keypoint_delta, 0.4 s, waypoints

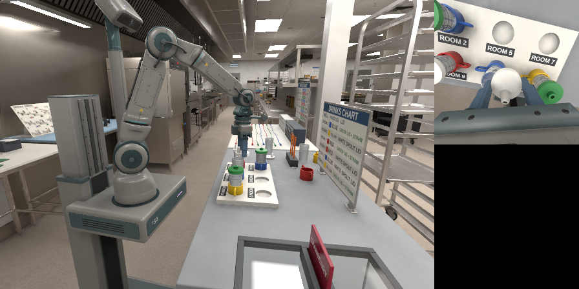R 105 271 889, 0 100 0, 15 0 -99, 53. Base. Camera 422, 0 26 97, 100 0 0

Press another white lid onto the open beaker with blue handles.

R486508530503500492494501509
